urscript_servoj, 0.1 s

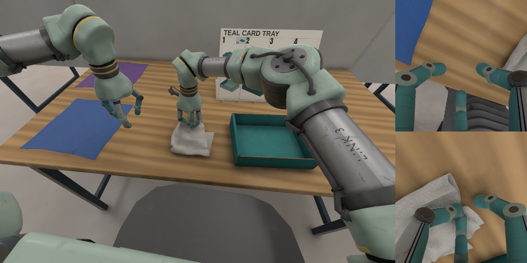R joints 101 -12 -116 57 -90 87 -84, 545 109 815, 0 0 -100, 51 -86 1, 17, tips 0 -6 144, 26 15 146, -12 7 146. L joints 109 57 -96 114 -116 116 -15, 432 290 929, 0 0 -100, 83 -56 0, 51, tips 0 34 147, 29 -17 147, -29 -17 147. Torso joints 245. Base. Head 9 49. Camera 103 14 1278, 65 10 -75, 15 -99 0
servoj([1.7601, -0.2008, -2.0300, 0.9926, -1.5769, 1.5122, -1.4647]) # right
rq_move(224) # right
set_thumb([0.000, -0.006, 0.144]) # right
set_index([0.026, 0.015, 0.146]) # right
set_middle([-0.012, 0.007, 0.146]) # right
servoj([1.8953, 0.9921, -1.6741, 1.9951, -2.0189, 2.0247, -0.2659]) # left
rq_move(164) # left
set_thumb([0.000, 0.034, 0.147]) # left
set_index([0.029, -0.017, 0.147]) # left
set_middle([-0.029, -0.017, 0.147]) # left
set_torso([0.245])
set_base([0.000, 0.000, 0.0000])
set_head([0.1493, 0.8492])

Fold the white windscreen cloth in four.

servoj([1.7601, -0.2004, -2.0302, 0.9952, -1.5777, 1.5102, -1.4622]) # right
rq_move(253) # right
set_thumb([0.000, -0.002, 0.142]) # right
set_index([0.027, 0.015, 0.147]) # right
set_middle([-0.002, 0.001, 0.142]) # right
set_thumb([0.000, 0.033, 0.147]) # left
set_middle([-0.029, -0.016, 0.147]) # left
set_base([0.000, 0.000, 0.0005])
set_head([0.1522, 0.8499])
